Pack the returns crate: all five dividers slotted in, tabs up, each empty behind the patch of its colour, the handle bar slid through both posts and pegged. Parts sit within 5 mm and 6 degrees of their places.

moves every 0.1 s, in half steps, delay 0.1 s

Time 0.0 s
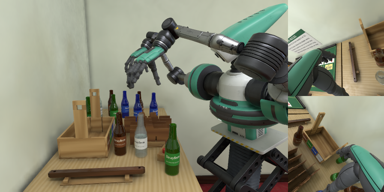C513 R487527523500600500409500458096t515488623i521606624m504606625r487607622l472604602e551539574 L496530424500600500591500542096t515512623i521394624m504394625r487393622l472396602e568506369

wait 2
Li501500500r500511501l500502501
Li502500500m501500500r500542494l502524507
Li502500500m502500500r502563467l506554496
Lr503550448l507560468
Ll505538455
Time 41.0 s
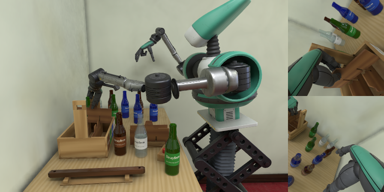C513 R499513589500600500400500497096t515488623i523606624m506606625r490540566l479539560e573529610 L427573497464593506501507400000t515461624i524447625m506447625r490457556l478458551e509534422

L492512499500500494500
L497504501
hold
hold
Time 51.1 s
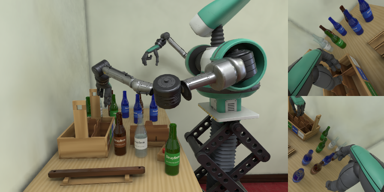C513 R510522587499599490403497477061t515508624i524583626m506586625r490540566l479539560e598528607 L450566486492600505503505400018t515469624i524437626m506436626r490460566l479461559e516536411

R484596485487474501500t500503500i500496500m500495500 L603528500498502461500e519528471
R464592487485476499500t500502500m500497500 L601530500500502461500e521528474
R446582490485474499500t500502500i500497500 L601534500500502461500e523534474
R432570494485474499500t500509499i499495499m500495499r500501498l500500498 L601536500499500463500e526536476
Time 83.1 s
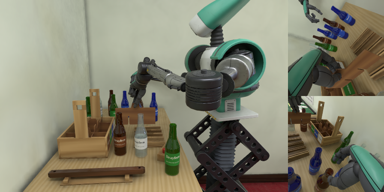C513 R487559583509594469421488440042t515518624i524575625m506575625r490541566l478539560e574552602 L480561476465594500503501400000t515462624i524448625m506448625r490458556l478459551e533526378

L399466507
L397476508502500501500
L395486507
L392492508e460492562
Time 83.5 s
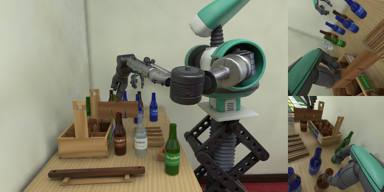C513 R487559583509594469421488440042t515518624i524575625m506575625r490541566l478539560e574552602 L458556477466594501503502400000t515462624i524448625m506448625r490457556l478458551e524525389

L392496508e461490569
L394502509502500501500e465492576
L400516511e468496584
L410528511501500503500e474498586
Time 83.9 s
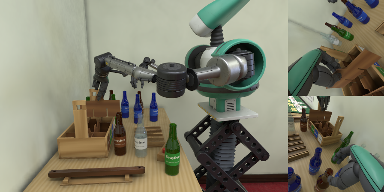C513 R487559583509595469421488440042t515518624i524575625m506575625r490541566l478539560e574552602 L435557479467594502502503400000t515462624i524448625m506448625r490457556l478458551e516523406

L439534509
L466530504
L485520501501498503500
hold
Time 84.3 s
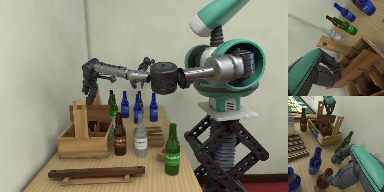C513 R487559583509594469421488440042t515518624i524575625m506575625r490541566l478539560e574552602 L426562481466594502502503400000t515462624i524448625m506448625r490457556l478458551e513524416

hold
hold
L506504500502504507500
L509508499503506514500
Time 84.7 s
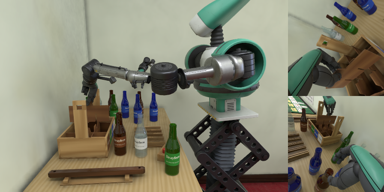C513 R487559583509594468421488440042t515518624i524575625m506575625r490541566l478539560e574552602 L426563481464593504502505400000t515462624i524448625m506448625r490457556l478458551e514525415

L508512497504504512500
L503512497
L502516501
L499516502
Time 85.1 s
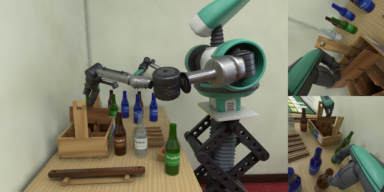C513 R487559583509594469421488440042t515518624i524575625m506575625r490541566l478539560e574552602 L427566480459591506499506400000t515462624i524448625m506448625r490457556l478458551e515528411

L502516501
L504514500
L507510498t501485494
L507506498501500498500
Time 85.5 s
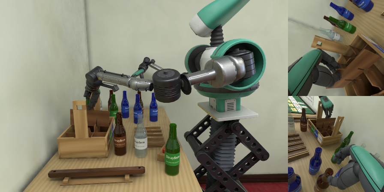C513 R487559583509594468421488440042t515518624i524575625m506575625r490541566l478539560e574552602 L428569481459591506499506400000t515462624i524448625m506448625r490457556l478458551e515530411

L502508501500500496500
L496512500500500494500
L489518500501500492500
L487522500501500492500
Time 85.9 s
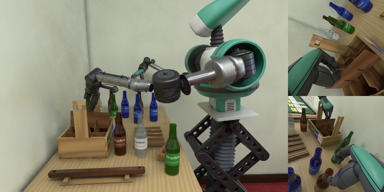C513 R487559583509594469421488440042t515518624i524575625m506575625r490541566l478539560e574552602 L427571480462592506500507400000t515462624i524448625m506448625r490457556l478458551e515530412

L491514501500500494500
L497504501
hold
hold
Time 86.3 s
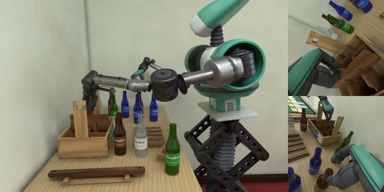C513 R487559583509594469421488440042t515518624i524575625m506575625r490541566l478539560e574552602 L426574481466594507500507400000t515462624i524448625m506448625r490457556l478458551e514530418

hold
hold
L501498498
hold
L501498498
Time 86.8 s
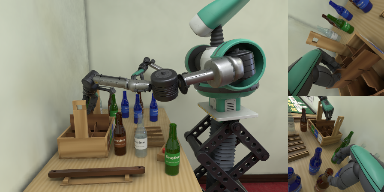C513 R487559583509594469421488440042t515518624i524575625m506575625r490541566l478539560e574552602 L426574481466594506500507400000t515462624i524448625m506448625r490457556l478458551e514530417

hold
hold
L499524502
L499550502502498501500
L500560500
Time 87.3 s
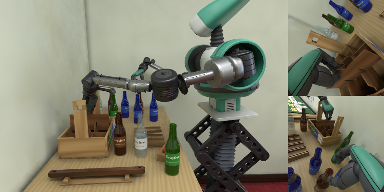C513 R487559583509594469421488440042t515518624i524575625m506575625r490541566l478539560e574552602 L426576480465594506500507400000t515462624i524448625m506448625r490457556l478458551e514531418

L498552499
L500546500
L500538500
L501530498
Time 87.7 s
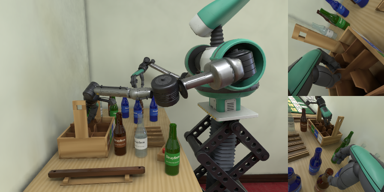C513 R487559583509594469421488440042t515518624i524575625m506575625r490541566l478539560e574552602 L426589481465594507501508400000t515462624i524448625m506448625r490457556l478458551e516537421

L501524498
L499516497
hold
hold
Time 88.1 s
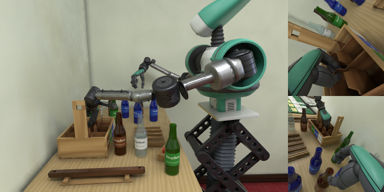C513 R487559584509594468421488440042t515518624i524575625m506575625r490541566l478539560e574552602 L426592481465593507500508400000t514462624i524448625m506448626r490457556l478458551e516538422

hold
hold
hold
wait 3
R500512496 Lt501492498i499503499m500504498
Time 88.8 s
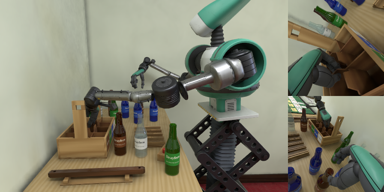C513 R487559583509594468421488440042t515518624i524575625m506575625r490541566l478539560e574552602 L426592481465593507501508400000t514462624i524448625m506448626r490457556l478458551e516538422

R500526494 L497500497t500501500i500500501m500501500
R500542494 Li500499500m500499500
R500552496t500503500i500497500m500497500 Lt500501500i500499500m500498500
R499548497t500509500i500492500m500492500 Lt500501500i500498499m500498500
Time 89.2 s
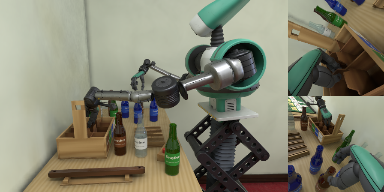C513 R487564583509594468421488440042t515518624i524575625m506575625r490541566l478539560e576554600 L426592481465593507501508400002t514464624i524447626m506447626r490457556l478458551e516538422

R499534497t500513500i500488500m500488500 L500498500t500502500i500497500m500497500
R499518497t500512500i500488500m500488500 L500484500t501506500i500492500m500492500r500502504l500501503
Rt500502499i500499499m500499499 L503466499r500501503e494484481
Rt501511496i499498498m500497497r500500498l500500498 L515450493502500494500t501502500r500502507l501502506
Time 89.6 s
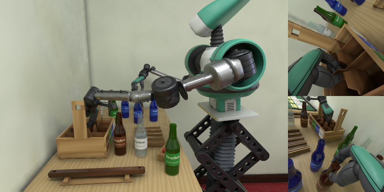C513 R487572582509594468421488440023t515527625i524565626m506564626r490541566l478539560e577557599 L426590480465594507501508400012t514468624i524442625m506440626r490458558l478459552e516536420

Rt502521493i498494497m500493496r500500497l501500497 L531442486502498488500t500501500i500497500r500501504l501501503
R500498500t502523492i498490497m500490496 L550436476504498484500t500506500i500493500m500494499r500500504
R500494500t501522493i499488497m500488496r500500497l501501497 L568432466504498482500t500511500i500488500m500488499r500500502l500500502
R500484500r500500497 L577430461507500481500t500511501i500488500m500488500r500500502
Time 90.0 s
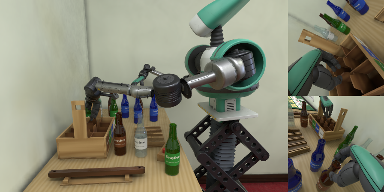C513 R487572582509594468421488440021t516530624i523566625m506566625r490541563l479539557e577557599 L434577477473596508503510401023t515472624i524434625m506434625r490459563l478460556e518534406

R501472498l500500498 L581432460507500481500t500507500r500500502e528482419
R500468500t502523492m499488495r500500497l500500498 L584440459506498479500i500497500l501500502e533480423
R500470500 L585448455507498477500r500501501
R502480501r500500497l500501498 L587458451510498474500r500501501
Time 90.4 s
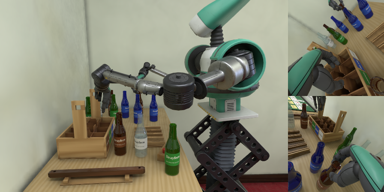C513 R487568582509594468421488440021t515529624i524565625m507565625r490540560l479540554e576556600 L450565470484598512505513401042t515481624i524425625m506425626r490459565l478461558e523531392

L591470447511498470500
L591482445510498467500
Rr499501498l500501498 L593492445509498469500e561498440
L594500450511498472500e568496440
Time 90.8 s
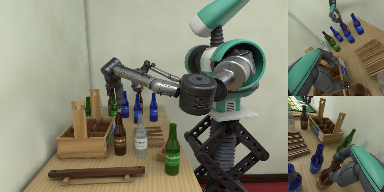C513 R487566582509594469421488440021t515529624i524565625m506565625r491540558l479541552e576555600 L472558458506598520511519403042t515481624i524425625m506424626r490460566l479461560e538531375

L589506457511498476500
Rr500502499 L570510469506498483500
L546506479504500489500
L523504490
